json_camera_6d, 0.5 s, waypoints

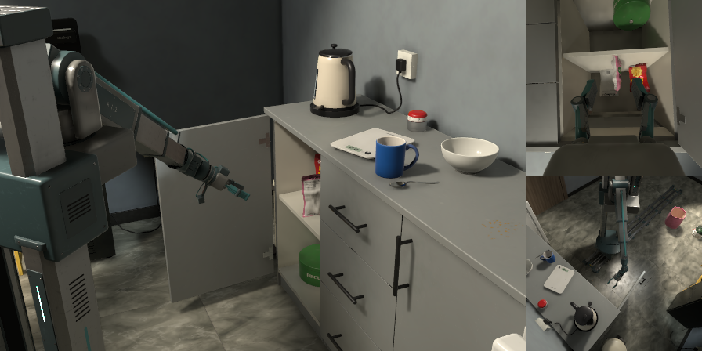R -73 59 2054, 77 43 47, -32 -37 87, 58. Base. Camera 1004, -3 -92 -39
{"arm": {"position": [-0.073, 0.059, 2.054], "rotation": [-0.545, 0.826, 0.146, -0.325, -0.368, 0.871], "gripper": 0.058}, "base": [0.000, 0.000, 0.000]}

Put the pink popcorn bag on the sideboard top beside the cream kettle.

{"arm": {"position": [0.126, 0.052, 2.138], "rotation": [-0.520, 0.837, 0.172, -0.303, -0.369, 0.879], "gripper": 0.058}, "base": [0.000, 0.000, 0.000]}
